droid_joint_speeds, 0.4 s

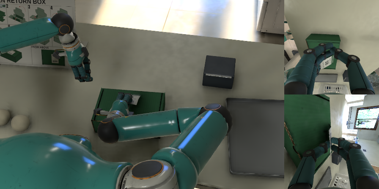R joints 77 37 -88 122 0 -93 102, 490 -27 137, 88 8 -47, 47 6 88, 0, tips 0 -8 147, 12 5 144, -12 4 145. L joints 89 52 -68 86 93 -81 -123, 540 133 178, 1 -17 -98, 100 10 -1, 0, tips 0 4 144, 12 -4 146, -12 -4 146. Torso joints 461. Base. Camera -245 -333 1061, 63 21 -75, 25 -97 -6

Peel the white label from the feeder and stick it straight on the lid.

[-0.02, -0.01, -0.04, -0.02, 0.05, 0.03, 0.04, 1.00, 0.000, 0.000, 0.000, 0.000, 0.000, 0.000, 0.000, 0.000, 0.000, 0.00, 0.00, 0.00, 0.00, 0.00, 0.00, 0.00, 1.00, 0.000, 0.000, 0.000, 0.000, 0.000, 0.000, 0.000, 0.000, 0.000, 0.000, 0.000, 0.000, 0.000]
